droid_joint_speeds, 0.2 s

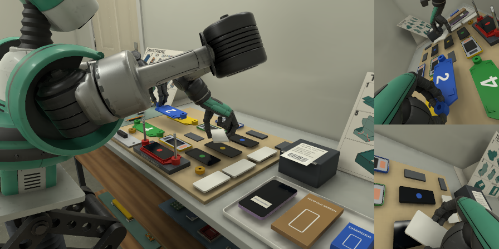R joints 122 34 -118 113 65 -84 117, 523 -128 76, 1 0 -100, 81 -58 0, 44, tips 15 15 124, 23 73 125, 6 73 125, -10 43 56, -22 42 50. L joints 79 63 -66 83 122 -69 -65, 555 265 93, 4 -18 -98, -25 95 -18, 17, tips 15 -29 124, 25 -61 126, 6 -60 126, -9 -40 58, -20 -38 54. Torso joints 191. Base. Camera -77 -699 437, 59 72 -37, 77 -64 -3

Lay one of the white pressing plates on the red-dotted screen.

[0.03, 0.01, 0.01, 0.66, -0.22, 0.04, 0.01, 0.70, 0.000, 0.000, 0.000, 0.000, 0.000, 0.000, 0.000, 0.000, 0.000, 0.000, 0.000, 0.000, 0.000, 0.000, 0.000, -0.03, -0.03, -0.02, -0.04, 0.00, 0.01, -0.04, 0.98, 0.000, 0.000, 0.000, 0.000, 0.000, 0.000, 0.000, 0.000, 0.000, 0.000, 0.000, 0.000, 0.000, 0.000, 0.000, 0.014, 0.000, 0.000, 0.00]
